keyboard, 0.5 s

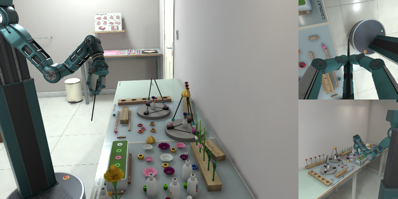R -279 374 1083, -22 97 -12, -79 -10 61, 0, tips 0 -9 152, 8 5 152, -6 4 152. Base. Camera 620, -1 36 93, 100 3 0

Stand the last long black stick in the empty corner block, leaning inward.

> a1 s1 x1 B 7 0 2.5
